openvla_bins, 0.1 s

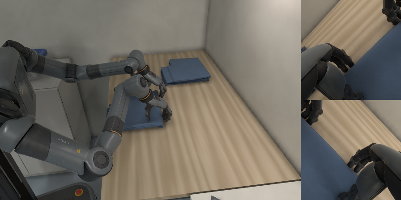R 28 78 1051, -6 82 56, 96 -11 25, 58, tips 17 10 123, 27 84 125, 6 84 124, -16 84 121. L 17 -25 1197, -6 80 59, -99 -10 3, 58, tips 17 -10 123, 27 -84 125, 6 -84 124, -16 -84 121. Base. Camera 705, -4 -81 -58

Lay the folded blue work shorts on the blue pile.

128 129 129 128 128 128 153 128 128 128 128 128 128 128 128 128 128 128 128 128 129 129 128 128 128 154 128 128 128 128 128 128 128 128 128 128 128 128 128 128 128
